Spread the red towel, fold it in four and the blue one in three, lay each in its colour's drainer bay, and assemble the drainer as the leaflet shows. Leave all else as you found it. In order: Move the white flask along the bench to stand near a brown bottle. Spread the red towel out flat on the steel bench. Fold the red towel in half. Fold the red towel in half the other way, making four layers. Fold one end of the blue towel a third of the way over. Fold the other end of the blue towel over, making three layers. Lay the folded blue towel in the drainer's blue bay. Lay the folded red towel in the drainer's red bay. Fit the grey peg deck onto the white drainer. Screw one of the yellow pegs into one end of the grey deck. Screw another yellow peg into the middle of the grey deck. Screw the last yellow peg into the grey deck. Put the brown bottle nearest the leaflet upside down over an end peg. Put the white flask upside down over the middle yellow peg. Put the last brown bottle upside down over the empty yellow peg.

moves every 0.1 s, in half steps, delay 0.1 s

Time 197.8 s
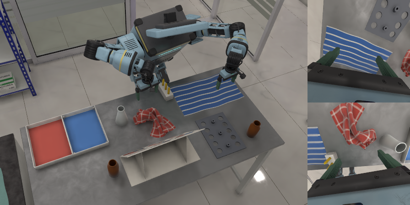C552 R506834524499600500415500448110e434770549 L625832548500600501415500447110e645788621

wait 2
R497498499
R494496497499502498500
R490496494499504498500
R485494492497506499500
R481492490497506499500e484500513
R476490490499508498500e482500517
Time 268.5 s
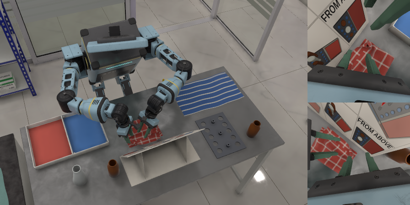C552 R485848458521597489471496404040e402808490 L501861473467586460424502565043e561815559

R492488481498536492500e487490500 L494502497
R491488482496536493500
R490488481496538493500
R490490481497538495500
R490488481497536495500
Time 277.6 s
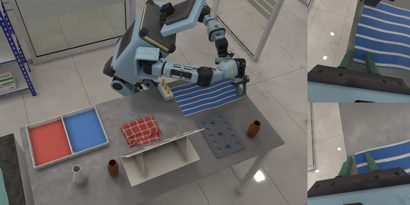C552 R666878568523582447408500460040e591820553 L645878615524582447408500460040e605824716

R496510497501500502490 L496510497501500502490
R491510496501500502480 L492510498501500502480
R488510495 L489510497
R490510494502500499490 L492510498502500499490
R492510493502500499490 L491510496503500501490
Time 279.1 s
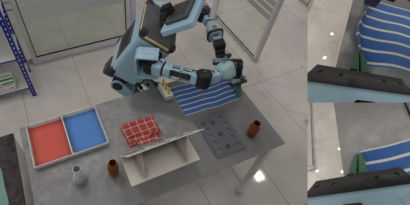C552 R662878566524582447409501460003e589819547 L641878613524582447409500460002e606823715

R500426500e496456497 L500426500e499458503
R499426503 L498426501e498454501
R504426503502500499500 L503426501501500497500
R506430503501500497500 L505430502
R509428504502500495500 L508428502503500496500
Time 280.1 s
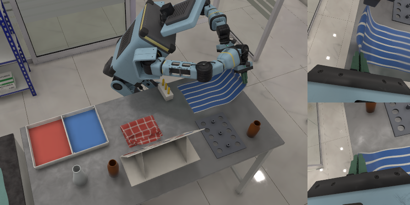C552 R664848567526582449409504460003e588805548 L643848614526582449409504460002e605808715

hold
hold
R473518487504500491500e481502451 L473518487504500491500
R446534474508500485500e464508411 L448534475509500484500e499486485
R435542467509500482500e456516404 L436540468510500481500e500482475
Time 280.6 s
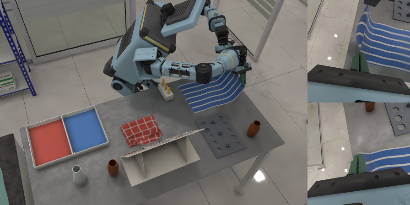C552 R660850566529581450409508460003e587805545 L639851613529581450409508460002e605808715

R437540470509500482500e456520417 L439538471508500485500
R439546474507500487500e456524426 L441546475507500487500
R440542473507500487500e455522433 L443544474507500487500
R441544470505500488500 L442544472507500487500
R438546469506500490500 L442544472505500488500
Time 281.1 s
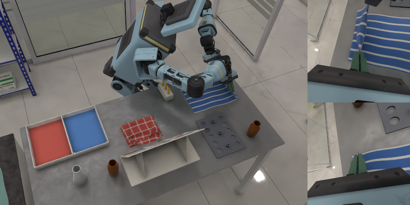C552 R643861558542579456411524460003e574810523 L623862605541580456411524461002e605806707

R439542471506502490500 L443542474505500488500
R440544473505502488500 L441544475507500487500
R442544472505500488500e446520454 L440544473507500487500
R444542471506500490500 L446540474505500488500
R466524482503500494500 L467524484
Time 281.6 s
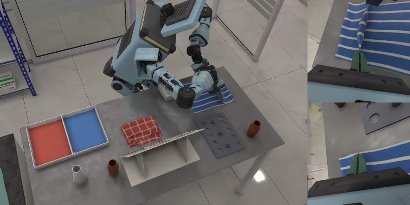C552 R627873550550577460414536462003e561817509 L607873598550577459414536462002e606811692

L488508495
R501500502
hold
hold
R499500498500500500512 L499500498502500499513
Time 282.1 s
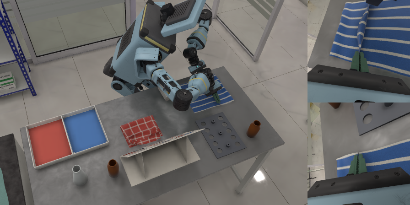C552 R624875549551576460415537463003e556819506 L604875597551576460415537463002e605812687

R499498498
R497498499 L498498501500500500500
R497498499499500503500 L497498499499500503500
R492502498494500514500 L494500497494500514500e502504512
R489504497489500526500 L488504495487500527500
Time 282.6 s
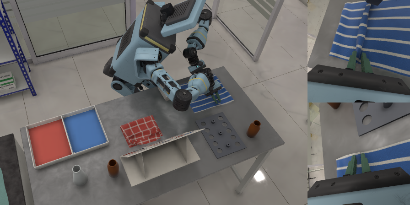C552 R623875549549577460414535462015e556819506 L604875596550577460414536463015e605812687

R486506496486500533500 L488506495484500533500
R484504495484500533500 L486506494484500533500
R474502489487500527500 L474504489487500527500
R467498484491500518525 L464498483491500518525e500510496
R463478481495500512500e485484490 L461476482495502512500e498488488
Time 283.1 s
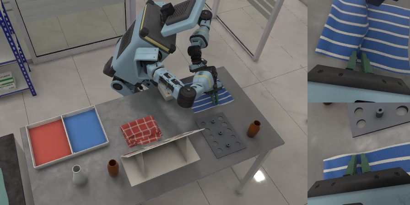C552 R618876547528582450409507460016e562817510 L599876595528582450409507459015e606819694

R469454485e480474488 L468452487
R484428495500500504500e485466492 L482428496497498504500e497476495
R498420505505496509500e494464501 L490420503497492504500e496456502
R512444518513490511500 L489454513497482504500
R520480530521484514500 L482496521499472503500
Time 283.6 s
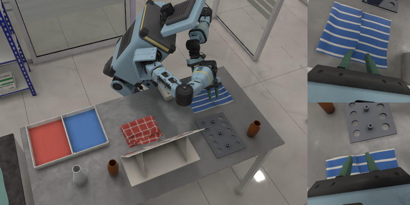C552 R614860546523585453410501456040e558809508 L592860593527582449411500454040e606810693

R524508533526480515500 L485512515500480500500
R523520531526482515503 L496506505500492500500
R515516519516488509500
R506506508
R501500502502500499500
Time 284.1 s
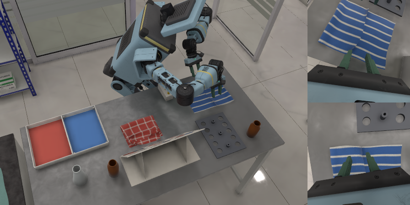C552 R619862552519594471416500445043e559810508 L591862595531582452416500446040e606810691

hold
L500500500
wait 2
B497500495
B490500481
B481500463
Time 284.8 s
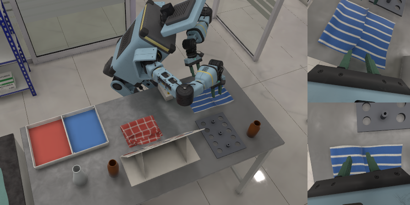C552 R618862551519594471416500446043e558810508 L590862595531582452416500446040e605810691

B474500449
B471500445
B475500452
B483500467
B493500486
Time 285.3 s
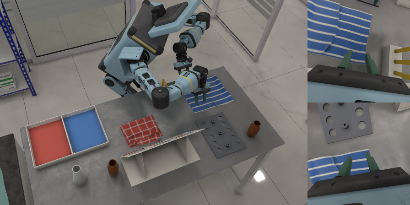C552 R588862534514594469408501461043e522810502 L568862582522582447408500461040e600810674

hold
hold
hold
hold
hold
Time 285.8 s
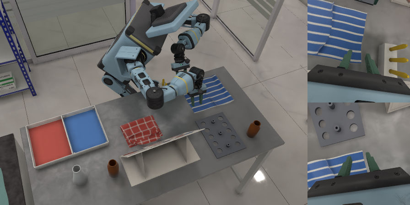C552 R585862532513594468407500463043e517810501 L566862581521582447407500463040e599810672

hold
R500502500 L500502500
R498514496 L499514498
R495526496 L498526496
R497522495 L500520496500502500500
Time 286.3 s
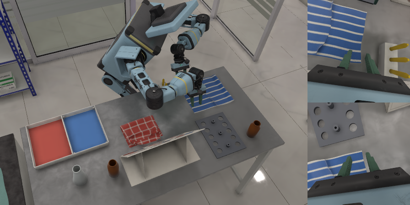C552 R584864532513594468407500463043e517811501 L565864580521582447407500463040e599811672

R499508498 L499508498
hold
hold
R502526504501498502500 L495526498500496500500
R503550510501494502500 L489550497500492500500
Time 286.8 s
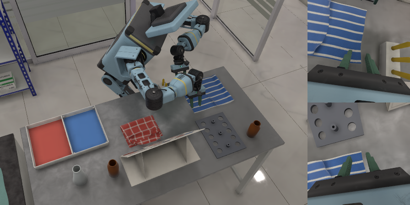C552 R584866532513594468407500463043e516812501 L565866580521582446407500464040e599813671

R502554508500494500500 L489552497500492500500
R502540504499496498500 L495538498
R501532502 L498532501e496514493
R501528502 L500528500
R500518500 L500516500
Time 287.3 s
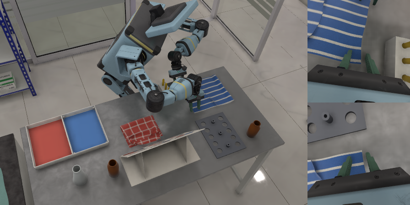C552 R584878533514594469408500460043e518817501 L563877580523582447408500460040e598820667

hold
L500514500
hold
R499510498500500504489 L501514502502500504491
R503512501 L505512502
R508512502499500503484 L509512504502500504487
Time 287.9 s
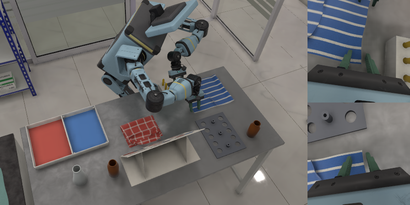C552 R584878534515594469408501460037e518818501 L563877580524581447408501460034e598820667

R510512502 L512512505
R510512502500500504490 L512512505502500504490
R511512503 L513512507
R511512503499500503495 L512512505504500503494
R511512503501500502495 L514512506503500501494
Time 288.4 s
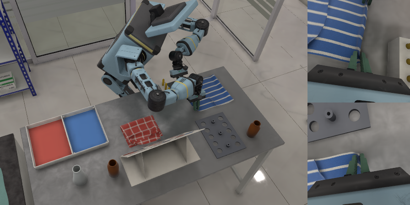C552 R587878535514594469408500460011e521818502 L565877581524581446408500460011e599820670

R510512502501500502500 L513512507
L510510506
R504510498
hold
hold
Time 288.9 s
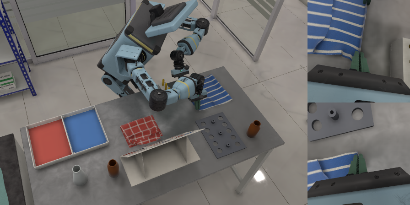C552 R589878536514594469408500460003e522818503 L567877581524581446408500460003e600820672

R516486505498500505500e520482512 L517486507501498506500
R531462511497498511500 L532462513499498512500
R539444513495498512500 L540444515496498514500
R537444514494500514500 L539444518496500514500e511474555
R540454515493500517500 L543454518493500517500e510482561
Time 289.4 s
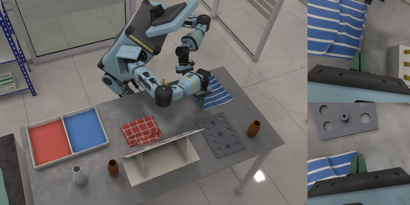C552 R595870538507594467409492459003e529813507 L574869584518582445409492459002e602817679

R543466518492498520500 L545466517492500520500
R530482514 L529482512494500514500
R509494504497500504500 L510494506
R498500496
hold
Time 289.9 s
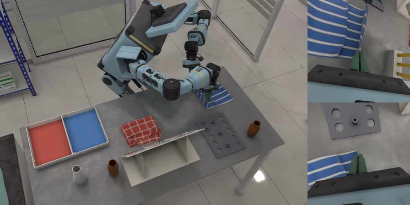C552 R602864540497593463411481459003e540810517 L581863587509581442411481460002e603816691

hold
B503502500
B511508500
B522516501
B532524501
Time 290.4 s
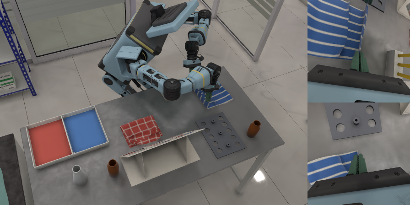C552 R604864541498593463411481459003e542810517 L584863588509581442411481459002e605816691

B537528501
B536527500
B530522500
B519514500
hold
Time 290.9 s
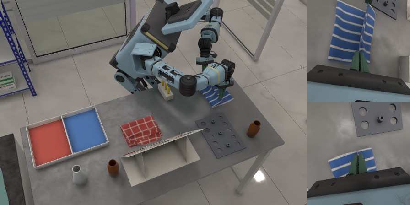C552 R627864550497593463411481459003e563810525 L606863596509581442411481459002e626816699

hold
hold
hold
hold
hold
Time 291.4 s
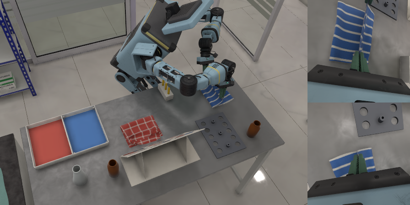C552 R627864550497593463411481459003e565810526 L606863596509581442411481459002e628816700

hold
hold
hold
R522508511496500509500 L525510516496500509500
R542518523491500518500e558498562 L549518533491500518500
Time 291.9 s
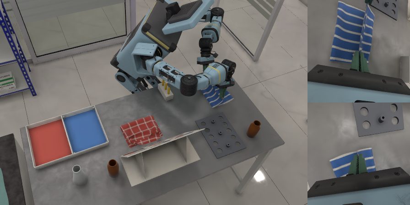C552 R627864550497593462411480459003e565810526 L606863596509581442411480460002e628816700

R554528530490500519500e565496579 L561528538492500520500
R555532523491500514500e556506576 L557534531494500514500
R550536517495500512500 L552536522495500512500
R546536514496500509500 L547536520495500512500
R531524511497498506500 L531524515498500508500
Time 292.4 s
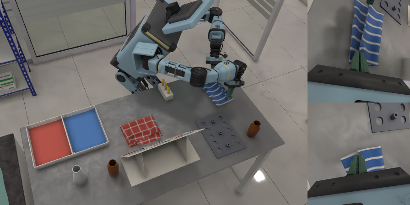C552 R641872556483588457415464461003e580812544 L621872604497577437415465461002e628825714

hold
R499498498499500498500
L497500499
hold
hold
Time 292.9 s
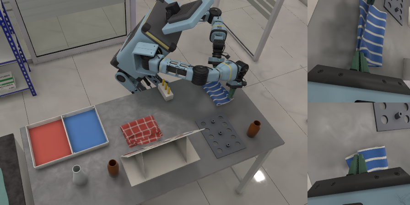C552 R643874557481588456416463461003e584814550 L624874605496577436416463461003e627828717

hold
R501500497500500500512 L498498501500500500512
hold
R503498501 L501498502
L503498501
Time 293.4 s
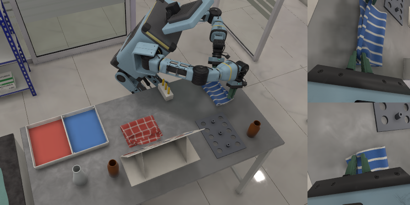C552 R643874557481588456416463461015e584814550 L624874605496577436416463461015e627828717

R503498501501500497500 L504498500501500497500
R506502503506500486500 L508500502506500486500
R512504505513500473500 L510504506513500473500
R514504506516500467500 L513506507516500467500
R517504507516500467500 L517506507516500467500
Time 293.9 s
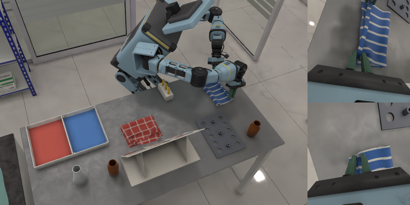C552 R645875558493592461412476459015e581814546 L626874606506580441412477459015e628825716

R527504513513500473500 L527504513514500475500
R536498517509500482525 L537498519509500482525e500476504
R535476520506500490500e508488516 L537474519506500490500
R528448515503500494500e508468519 L527446513503500494500
R510422506502500495500 L508420502502500495500
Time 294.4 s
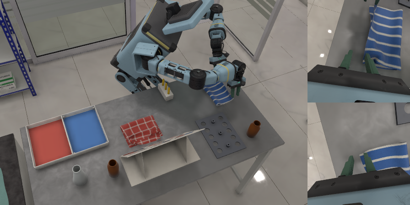C552 R653872562511595469409497458038e579814542 L634871610521583448409497458040e628818714

R487418498503500496520 L486418494503500496520
R451448485501500497500 L453450475501500497500
R418490473499502498500 L422492460
R402518468 L408520449499502498500e500496432
R400528469500502500500 L405528449
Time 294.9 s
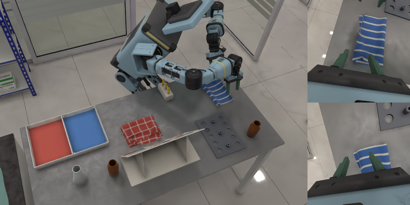C552 R642859558514594470409500459060e572806534 L623859604523583449409500459060e628810709

R398534470498502501500e435506437 L406532450
R405534474498502501500 L413532456498502501500
R439522483498502501500 L445518473
L479506491
L500502500500502500500
